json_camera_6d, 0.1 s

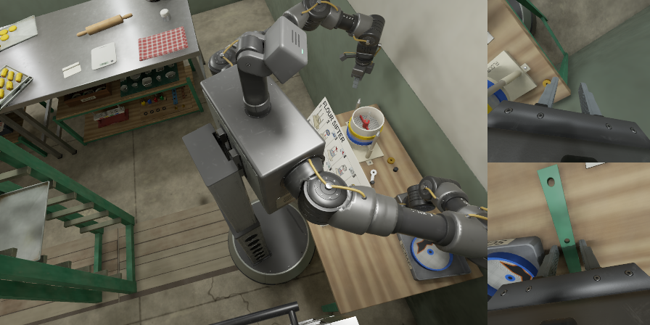R 604 213 1089, 15 47 87, -22 -84 49, 40. L 518 -367 1279, 15 47 87, 52 -79 33, 40. Base. Camera 1154, -15 -47 -87
{"right": {"position": [0.604, 0.213, 1.089], "rotation": [-0.964, 0.266, 0.022, -0.222, -0.843, 0.491], "gripper": 0.040}, "left": {"position": [0.518, -0.367, 1.279], "rotation": [-0.840, -0.403, 0.365, 0.521, -0.786, 0.332], "gripper": 0.040}, "base": [0.000, 0.000, 0.000]}

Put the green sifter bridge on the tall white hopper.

{"right": {"position": [0.603, 0.213, 1.090], "rotation": [-0.963, 0.270, 0.028, -0.221, -0.842, 0.493], "gripper": 0.000}, "left": {"position": [0.518, -0.367, 1.280], "rotation": [-0.840, -0.403, 0.364, 0.521, -0.786, 0.332], "gripper": 0.040}, "base": [0.000, 0.000, 0.000]}
